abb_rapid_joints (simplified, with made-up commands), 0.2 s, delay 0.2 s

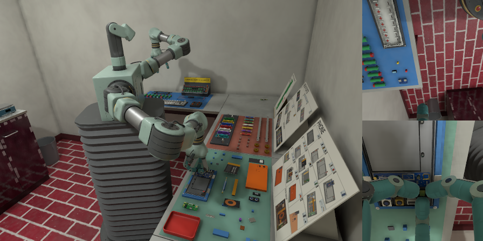R joints 83 61 -104 131 -134 93 99, 353 -274 831, 0 0 -100, -58 81 0, 10, tips 0 -13 133, 11 6 133, -12 6 133. L joints 110 23 63 107 21 128 87, 165 588 1122, 0 0 -100, 0 -100 0, 142, tips 0 82 147, 71 -41 147, -71 -41 147. Torso joints 344. Base. Camera 281 -1075 1450, 1 91 -42, 100 -4 -6
T_ROB_R: MoveAbsJ [83.2,61.0,-104.0,131.4,-133.9,92.7,99.2], v10, fine, tool0;
T_ROB_R: g_MoveTo 9.9;
T_ROB_R: Set_thumb [0.0,-13.1,132.6];
T_ROB_R: Set_index [10.8,6.5,133.1];
T_ROB_R: Set_middle [-11.6,6.3,133.2];
T_ROB_L: MoveAbsJ [109.6,23.5,62.6,107.4,21.0,127.8,86.7], v10, fine, tool0;
T_ROB_L: g_MoveTo 142.1;
T_ROB_L: Set_thumb [0.0,82.0,146.6];
T_ROB_L: Set_index [71.1,-41.1,146.5];
T_ROB_L: Set_middle [-71.1,-41.0,146.5];
Set_torso [344.1];
Set_base [0.0,0.0,0.0];

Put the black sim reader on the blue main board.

T_ROB_R: MoveAbsJ [82.9,60.9,-104.0,131.1,-134.0,92.4,99.0], v10, fine, tool0;
T_ROB_R: g_MoveTo 6.0;
T_ROB_R: Set_thumb [0.0,-11.3,132.3];
T_ROB_R: Set_index [8.4,5.2,131.8];
T_ROB_R: Set_middle [-10.2,5.5,132.5];
Set_base [0.0,0.2,0.0];
